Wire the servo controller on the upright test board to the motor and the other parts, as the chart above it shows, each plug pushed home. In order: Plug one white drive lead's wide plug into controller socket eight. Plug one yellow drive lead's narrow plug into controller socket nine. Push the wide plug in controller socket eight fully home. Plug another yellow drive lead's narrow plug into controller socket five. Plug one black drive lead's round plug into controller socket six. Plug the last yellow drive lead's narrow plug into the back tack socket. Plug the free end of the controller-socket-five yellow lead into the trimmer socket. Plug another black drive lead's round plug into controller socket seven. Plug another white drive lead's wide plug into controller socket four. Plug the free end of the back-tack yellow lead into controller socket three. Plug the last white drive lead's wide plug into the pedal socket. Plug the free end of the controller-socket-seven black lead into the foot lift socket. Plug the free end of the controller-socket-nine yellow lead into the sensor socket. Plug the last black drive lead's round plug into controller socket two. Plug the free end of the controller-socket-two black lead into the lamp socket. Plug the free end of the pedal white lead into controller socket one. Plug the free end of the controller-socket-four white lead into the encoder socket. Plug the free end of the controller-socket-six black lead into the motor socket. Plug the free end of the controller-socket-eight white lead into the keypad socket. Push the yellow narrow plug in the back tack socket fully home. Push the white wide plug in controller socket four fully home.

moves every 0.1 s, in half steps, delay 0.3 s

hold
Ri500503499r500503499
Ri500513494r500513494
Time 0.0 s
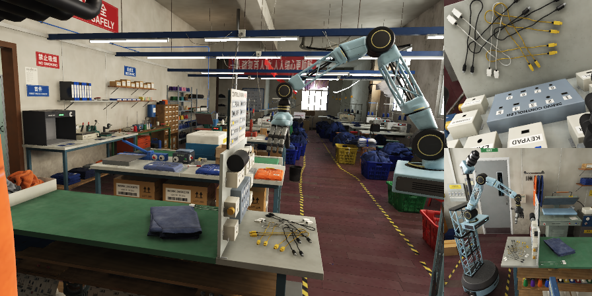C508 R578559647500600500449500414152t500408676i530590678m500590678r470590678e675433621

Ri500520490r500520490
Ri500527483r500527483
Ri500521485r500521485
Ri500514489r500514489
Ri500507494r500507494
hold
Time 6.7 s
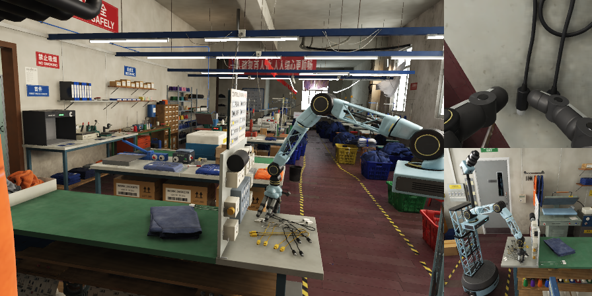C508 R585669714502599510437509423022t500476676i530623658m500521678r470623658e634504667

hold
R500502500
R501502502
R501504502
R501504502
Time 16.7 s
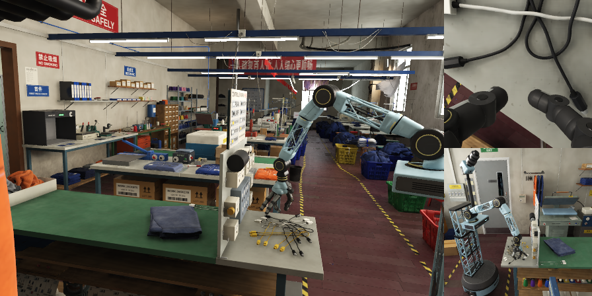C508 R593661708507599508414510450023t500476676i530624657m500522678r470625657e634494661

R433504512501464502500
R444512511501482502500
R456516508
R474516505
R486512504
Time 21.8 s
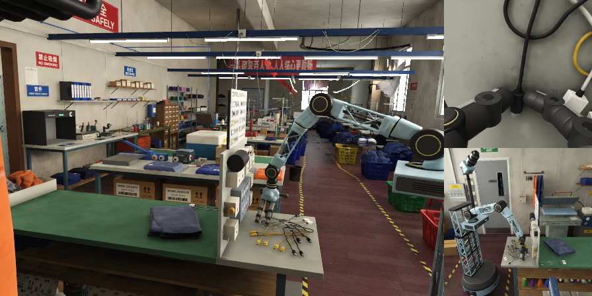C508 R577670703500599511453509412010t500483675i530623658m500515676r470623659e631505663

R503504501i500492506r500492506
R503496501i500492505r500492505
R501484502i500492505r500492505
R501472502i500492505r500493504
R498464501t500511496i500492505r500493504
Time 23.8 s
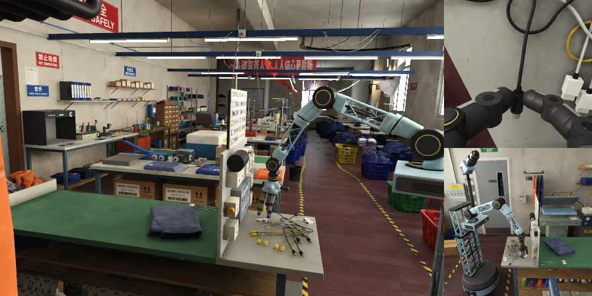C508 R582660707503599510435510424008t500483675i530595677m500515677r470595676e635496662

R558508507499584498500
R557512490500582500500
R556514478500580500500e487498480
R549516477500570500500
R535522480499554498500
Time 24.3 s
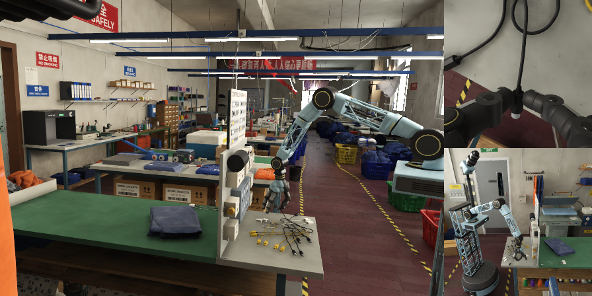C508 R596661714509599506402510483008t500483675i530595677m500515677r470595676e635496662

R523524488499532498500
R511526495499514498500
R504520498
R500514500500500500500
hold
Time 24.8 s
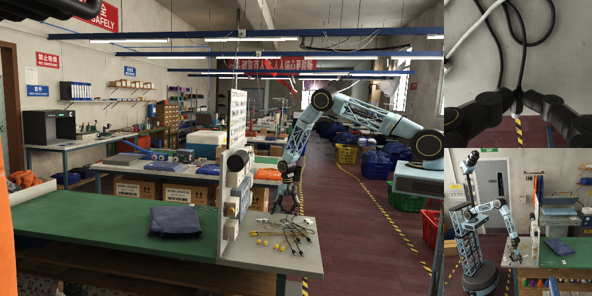C508 R608666709511599501409510540008t500483675i530595677m500515677r470595676e632498660

hold
hold
hold
R500502500500500500500t500505498m500492497
Rt500499500m500499500
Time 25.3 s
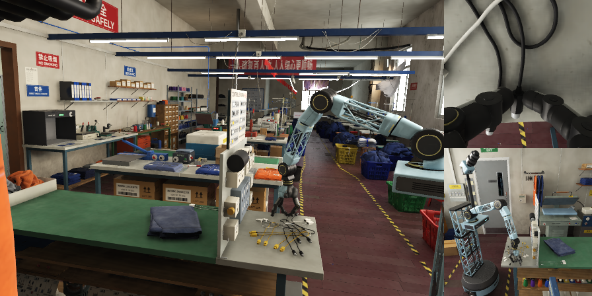C508 R608669709511599500409510540008t500483675i530595677m500515677r470595676e632499660

Rm500501500
hold
Rt500499500m500501500
hold
Rt500496500m500503500
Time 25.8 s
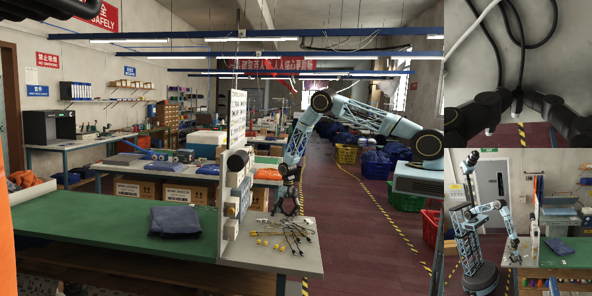C508 R608669709510600500409509540011t500482675i530595677m500516677r470595676e632499661

Rt500497500
Rm500501500
hold
R500496500
R500490500
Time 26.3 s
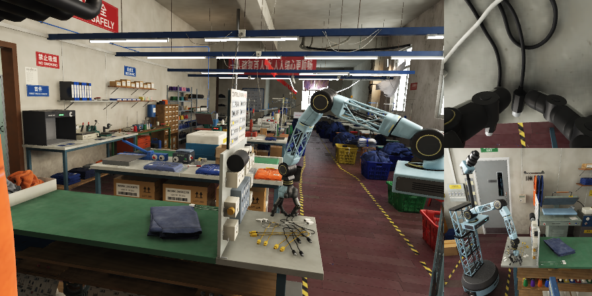C508 R608669709510599500409509540017t500479676i530595677m500519677r470595676e632499661

R499476498
R501460497t500498500i500513493m500501500r500513493
R502462499i500517491m500502500r500520489
Rt500498500i500517490m500503501
R500498500i500513491r500514491
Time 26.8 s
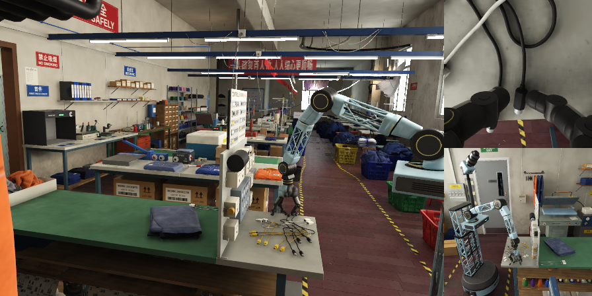C508 R608667709510599501409509540017t500478676i530595677m500519677r470595676e632497660

Ri500509493r500511491
R500498500i500509493r500508493
Ri500507494
Ri500505495r500505496
hold
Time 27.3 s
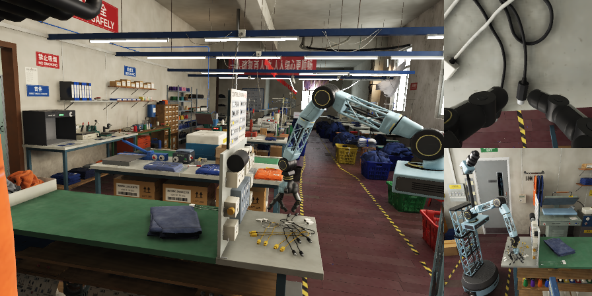C508 R608662709511599500409509540022t500476676i530617664m500521678r470621661e633493659

Ri500504497
R497500497500496500500t500497500i500503497m500503500
R490500491502486499500i500504496
R479500483502470499500i500502498r500502498
R466498471504450500500i500501499
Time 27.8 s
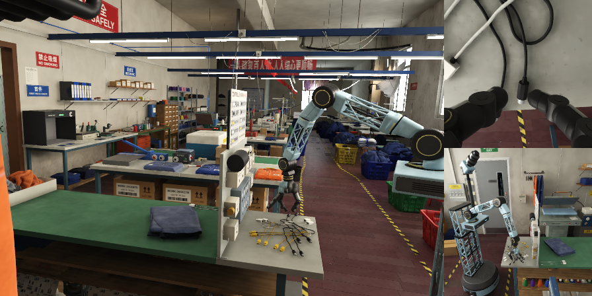C508 R608662709511599500409510540022t500476676i530623659m500522678r470623659e633493658

R455498463505436502500
R448498457507428501500r500503497
R446500456507424501500
R446498456506422504500
R445498459504422505500
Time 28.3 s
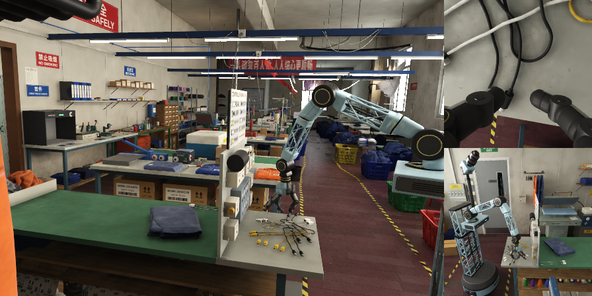C508 R599661702508599508400508500028t500473676i530625657m500524678r470622659e630492652

R444498461505424507500
R437500462505424507500
R429500463502424505500
R424500470501430506500
R422502477501440506500
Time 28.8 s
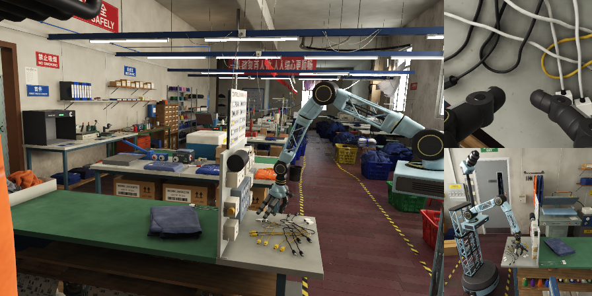C508 R586661692498599514421507439028t500473676i530625657m500524678r470622659e630490650

R429506487501456506500
R446512495500474504500
R468516501499488503500
R486516502
R496510500
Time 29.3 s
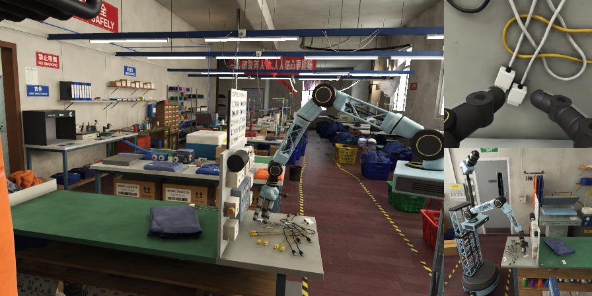C508 R564662685485598511471506405028t500473676i530625657m500524678r470622659e631496657

R500506500
R500500500
hold
hold
R500492500
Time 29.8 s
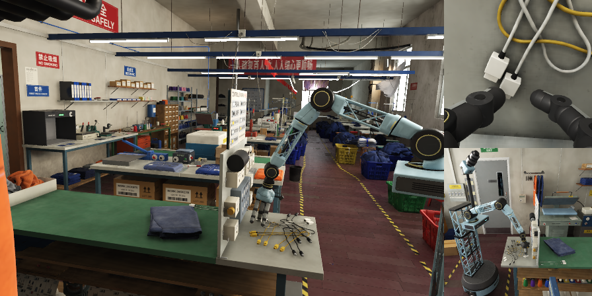C508 R561665685484598510474505404028t500473676i530625657m500524678r470622659e630499658

R504484498501504502500t500501500m500498500r500502498
R515478494500518509500t500505500m500495500
R527482486500532515500m500495500
R535494485503542521500t500505500m500495500r500503497
R538508483504544520500t500505500m500495500
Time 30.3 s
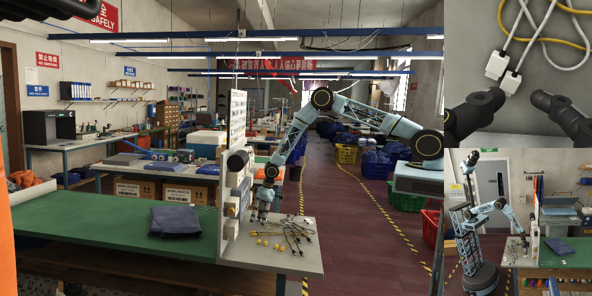C508 R561663685483598510471505405026t500474676i530625657m500523678r470622660e631495656

R526518489504530514500t500504500m500495500
R512526497503514507500t500504500m500495500
R505526502t500504500m500496500
R502518499t500502500i500500501m500497499
R499508498t500506498i500496504m500491496r500502499
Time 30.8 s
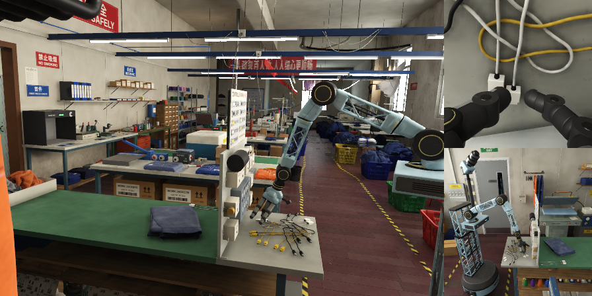C508 R569664681472594519442499419012t500481676i530625657m500516678r470621661e625492642

Rt500502500i500499500m500499500r500504496
Rt500502499i500499500m500497499r500503497
R502500499t500499501i500502498m500504502r500503497
Ri500503497
Ri500503497
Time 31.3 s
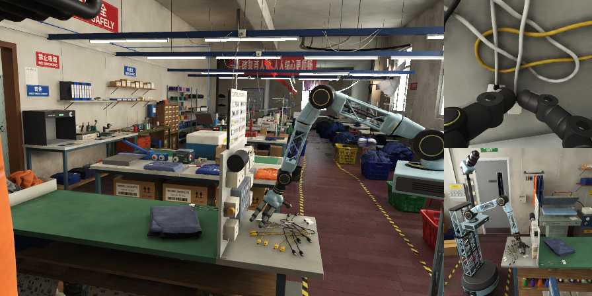C508 R569667681472594520441500419000t500486675i530621660m500509677r470622659e623494641

R500502500i500503497
R500508500500502500500i500503497
R500510500i500503497
R500508500i500503497
R501506502i500504497
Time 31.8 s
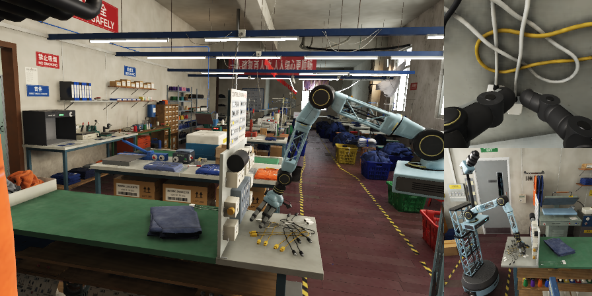C508 R569667681472594520441500419004t500485676i530618663m500512678r470625657e623495641

R503508501
R500508500
R500508500i500505496
R500506500i500505496
R500500500i500504496
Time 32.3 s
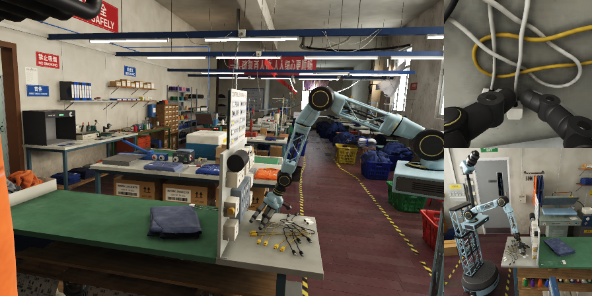C508 R569670681472594520440500420004t500485676i530619662m500512678r470625657e622497641

hold
Ri500503497
Ri500503497
hold
hold
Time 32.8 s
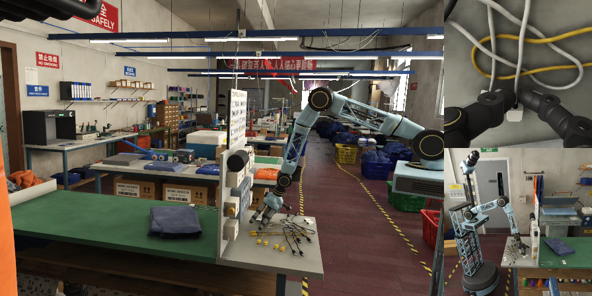C508 R569670681472594520440500420004t500486676i530621660m500512678r470625657e622497641

R500498500
Ri500503497
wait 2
R496500495i500503497
R492500491
R482500484502500499500i500503497
R475498478i500503497
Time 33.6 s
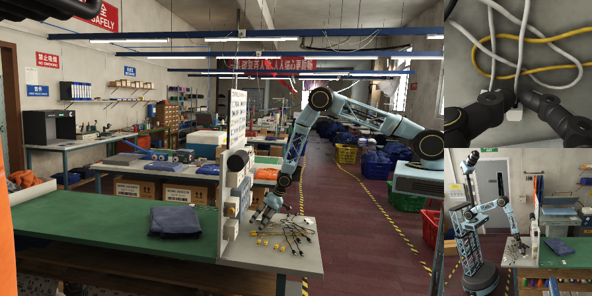C508 R569670681472594520440500420004t500485676i530620662m500512678r470625657e622497640

R474498474i500503497
R476500476i500503497
R481500482i500505496
R486500489500498500500i500507494
R493500494i500507494
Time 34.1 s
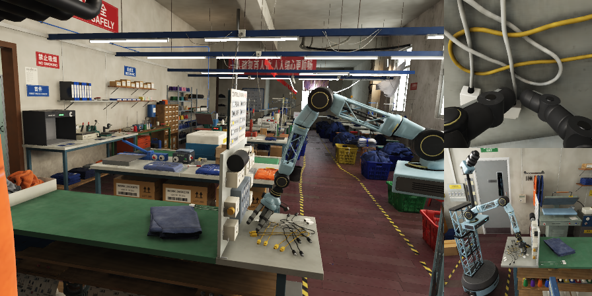C508 R564669676473594521440500420004t500485676i530616664m500512678r470625657e619498634

Ri500506495
hold
hold
R500490500t500499500m500502500
R501480502t500495500m500505500
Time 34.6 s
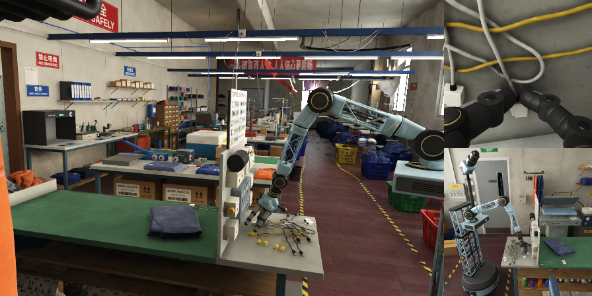C508 R561670674472594521441501419004t500485676i530621660m500512678r470625657e618498633

R503476503t500492500m500508500
R503478503t500491500m500508500
R501486502t500494500m500506500
hold
hold
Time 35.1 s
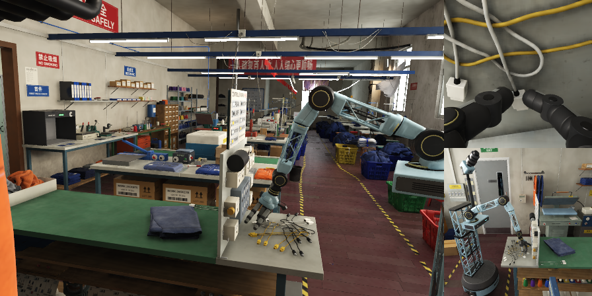C508 R562666674472594521441500419015t500480676i530625657m500518678r470625657e620494633

hold
R507494510497496493500t500498500m500502500
R511488521495492483500
R510486533492488477500t500498500
R501488532492486477500
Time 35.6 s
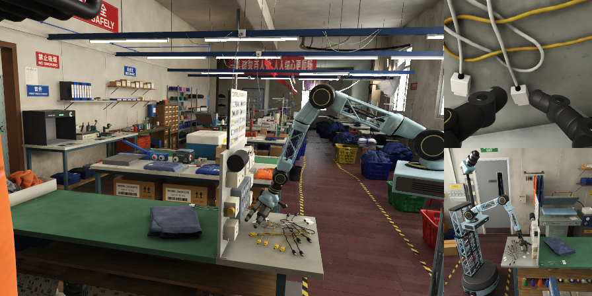C508 R562664675474595520442501418024t500475676i530625657m500523678r470625657e621494635

R488498527494492485500
R475512518
R473516508499500498500
R477510503
R490504502
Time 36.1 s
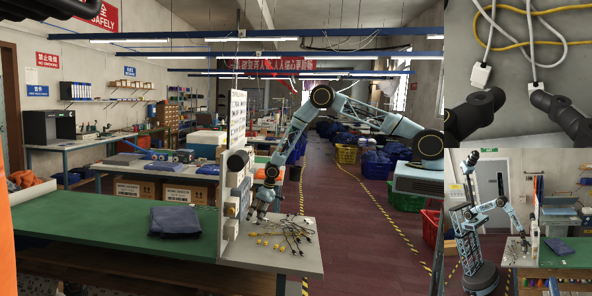C508 R561664682487598513449505414028t500474676i530625657m500524678r470625657e626497648

hold
hold
hold
R504492498t500498500m500502500
R510482498t500495500m500505500
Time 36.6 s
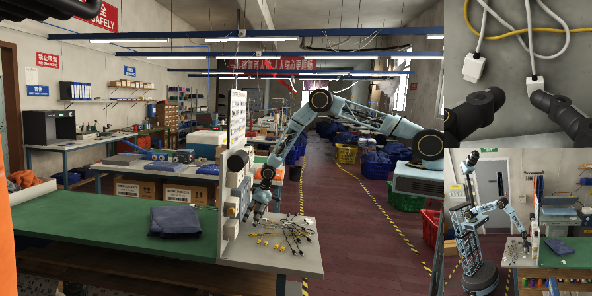C508 R558665682488598513449505414028t500473676i530625657m500524678r470625657e625499648

R520466496t500492500m500508500
R530456493t500489500m500510500
R537450490t500488500m500511500
R545452487t500488500m500512500
R554452483498498496500t500488500m500512500
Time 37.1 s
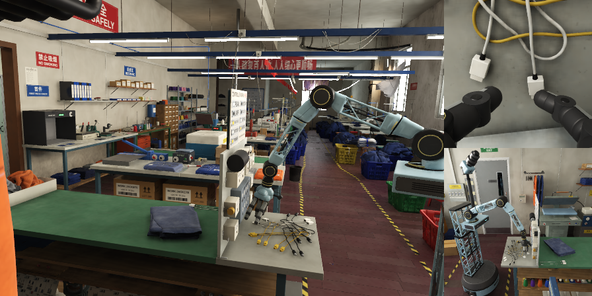C508 R562659681487598514449505414042t500466676i530625657m500532678r470625657e627492647

R562448477495496493500t500488500m500512500
R563436470493492490500t500489500m500511500
R559424465491490489500t500492500m500507500
R555416461490490487500
R555414461489490485500
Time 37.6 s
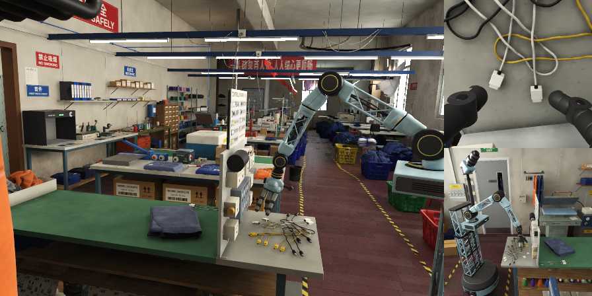C508 R575646677489599512451505413074t500451676i530625657m500548678r470625657e634479646

R555412461488488483500e560434493
R553412461490488482500e559438490
R553412461490488482500e560442487
R555412461490490482500
R553410461490490482500
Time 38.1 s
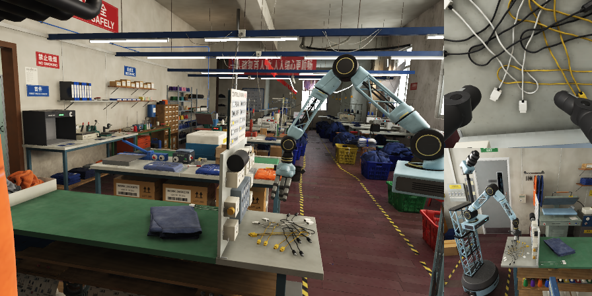C508 R590623667500600503462503408084t500445676i530625657m500553678r470625657e651460646

R552412460490488482500
R550416460490488482500
R546422467493490484500
R534440474494492487500
R522462481496496491500
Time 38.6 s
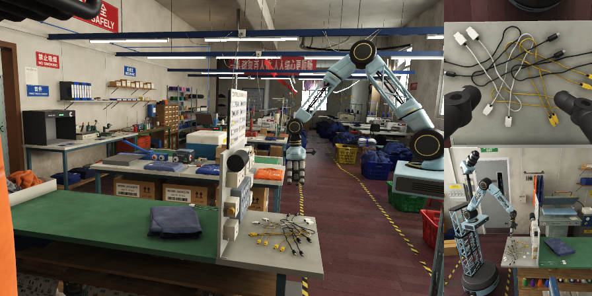C508 R606598655515599497473501404084t500445676i530625657m500553678r470625657e670442638

R510482493
R504494498498500496500
hold
hold
R491512504500498500500t500501500m500498500
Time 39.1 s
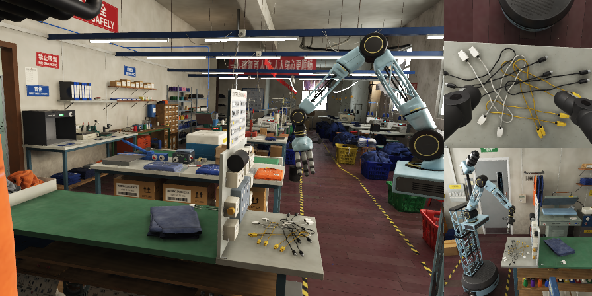C508 R612588651521598495477500403084t500445676i530625657m500553678r470625657e675437635

R482524510502498504500t500505500m500495500
R466544517503498507500t500508500m500492500
R455556522502496510500t500511500m500490500
R446568526503496512500t500512500m500489500
R443574529506496513500t500512500m500488500
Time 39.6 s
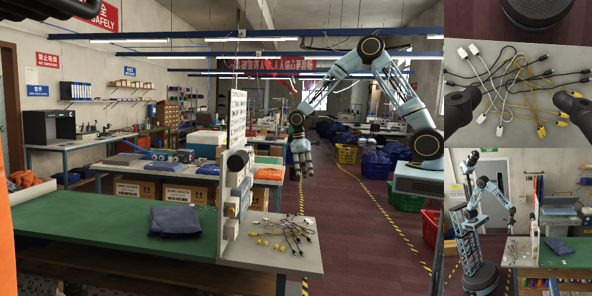C508 R609592652520598496478500402079t500447676i530625657m500550678r470625657e673439636

R443574529506496515500t500512500m500488500
R442574528505494515500t500512500m500488500
R443574529505494515500t500508500m500494500
R443574529504494514500t500505499i500499501m500494499r500499502
R442574528505494515500t500502500i500500499m500498500r500500501
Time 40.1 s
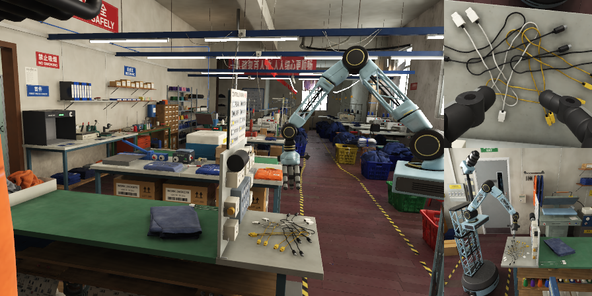C508 R593613660509600500482501402043t500465676i530625657m500531678r470625657e658453645

R441574530505494515500t500504500m500497500
R441574530505496515500t500505499i500499500m500494499
R441574530506496515500t500501500i500503497m500499500r500501499
R443574529505494515500t500502500m500498500
R442572528505494515500t500501500i500505496m500501500
